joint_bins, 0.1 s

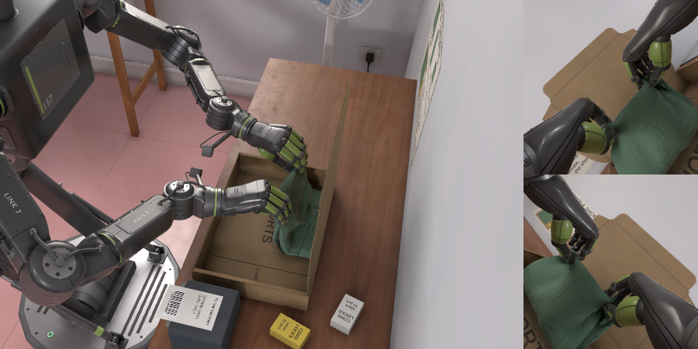R joints 59 33 -90 99 -28 -50 87, 593 -45 121, 71 10 -70, 63 38 68, 0, tips 19 48 122, 31 58 126, 4 56 125, -13 50 121, -27 52 109. L joints 36 35 -60 101 -26 -38 64, 596 89 121, 71 -8 -70, -63 37 -68, 0, tips 20 -46 122, 16 -61 126, 4 -56 124, -13 -51 122, -28 -54 109. Torso joints 409. Base. Camera 739 -769 1041, -17 66 -73, 97 25 0

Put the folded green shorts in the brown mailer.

128 129 127 131 130 127 127 0 128 128 128 128 128 128 128 128 128 128 128 128 128 128 128 128 130 125 131 129 125 130 0 128 128 128 128 128 128 128 128 128 128 128 128 128 128 128 128 128 128 128
